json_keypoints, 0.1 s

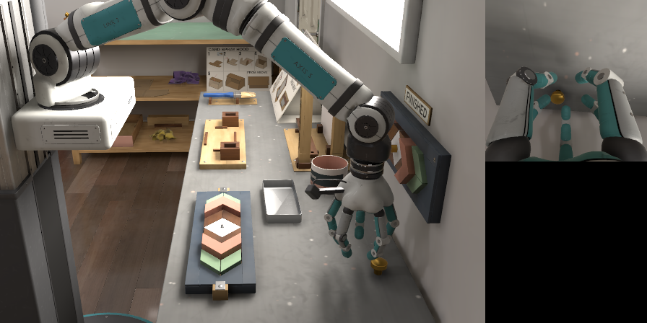R 671 -292 60, 0 0 -100, 74 67 1, 58, tips 0 -37 147, 36 -11 147, 21 30 147, -22 30 147, -35 -11 146. Base. Camera 437 -1163 622, 1 91 -41, 100 -1 0
{"arm": {"points": [670.7, -292.7, 179.7, 642.3, -318.7, 59.5, 700.1, -266.0, 59.9], "thumb": [0.0, -37.2, 146.8], "index": [35.5, -11.2, 146.9], "middle": [21.5, 29.8, 146.8], "ring": [-22.2, 30.0, 146.8], "little": [-35.3, -11.5, 146.4]}, "base": [0.0, 0.0, 0.000]}

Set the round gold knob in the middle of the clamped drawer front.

{"arm": {"points": [672.7, -297.0, 179.7, 646.5, -325.4, 59.6, 699.6, -267.7, 59.9], "thumb": [0.0, -37.0, 146.2], "index": [35.9, -11.2, 147.0], "middle": [21.2, 29.5, 146.3], "ring": [-21.6, 29.7, 146.3], "little": [-35.0, -11.2, 146.0]}}
